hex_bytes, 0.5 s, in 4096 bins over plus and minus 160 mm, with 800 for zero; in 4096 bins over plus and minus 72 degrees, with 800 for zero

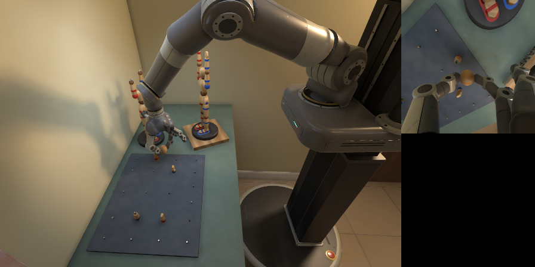R -188 607 658, 0 100 0, 68 0 73, 25, tips 0 -28 175, 30 100 174, 0 21 177, -30 99 175. Base. Camera 692, -2 63 78, 100 4 0

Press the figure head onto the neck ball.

7FB8023A2800800800EDB8008008008007ED7FD8008008008007DD80A800800800
